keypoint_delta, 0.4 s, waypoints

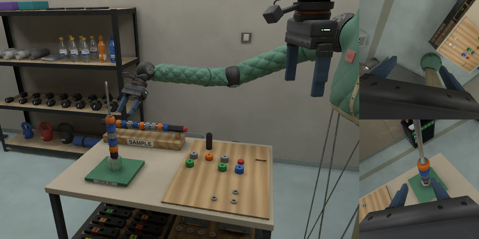R -245 443 1218, -41 71 -57, -81 -1 58, 59. L 246 159 590, 0 100 0, -7 0 100, 110. Base. Camera 1503, -1 37 93, 100 2 0

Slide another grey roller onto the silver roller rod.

R630564508502499499501499499 L499501499501499499501499499 B500500500
